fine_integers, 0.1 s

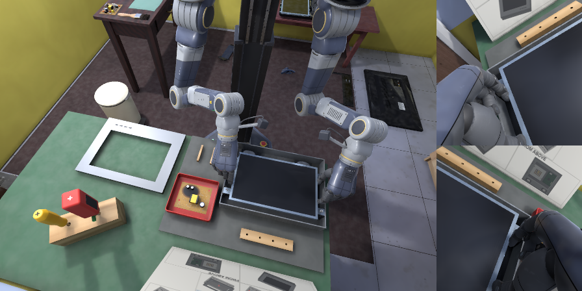R 455 -56 901, 2 16 -99, 99 -15 0, 34, tips 14 13 125, 15 80 125, 6 44 74, -10 40 66, -21 39 59. L 498 228 898, -2 -16 -99, -99 16 -1, 34, tips 15 -13 124, 15 -80 126, 6 -44 75, -10 -40 66, -21 -39 60. Base. Camera 760 -86 1576, -52 -3 -86, -8 100 1
45483,-5596,90074,-23048,-19716,-1822,3384,1419,1307,12451,1512,8002,12539,631,4380,7435,-969,4026,6571,-2095,3949,5925,49760,22772,89832,19591,-22977,1689,3373,1494,-1315,12421,1506,-8014,12553,625,-4362,7450,-964,-4046,6571,-2141,-3896,6013,0,0,0

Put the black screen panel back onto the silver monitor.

45349,-4846,90153,-22891,-19724,-1998,1898,3202,1736,12353,1764,7732,12494,555,4383,7450,-1051,3991,6570,-2150,3951,5937,49574,21817,89866,19327,-23022,1783,1885,2893,-1721,12429,1807,-7814,12553,549,-4363,7408,-971,-4069,6499,-2077,-3927,5970,3,9,1
